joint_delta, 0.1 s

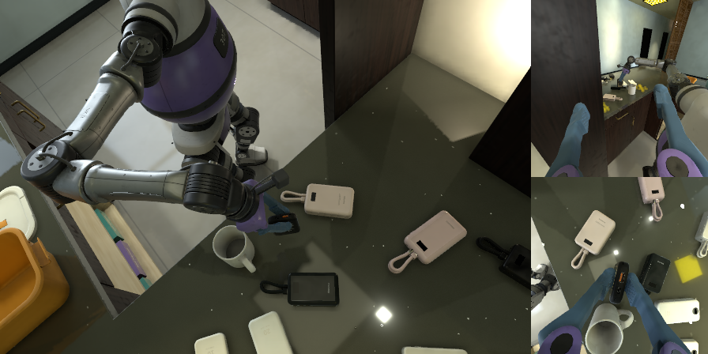R joints 61 107 -57 98 -74 70 -17, 390 -620 166, 43 8 -90, 17 -98 0, 15. L joints 56 25 -7 123 -75 74 12, 368 90 413, 5 -100 -7, -96 -7 29, 100. Torso joints 290. Camera 493 -851 824, -19 44 -88, 98 6 -18

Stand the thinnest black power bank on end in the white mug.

R504547538531495529587485 L500500501501500500501500
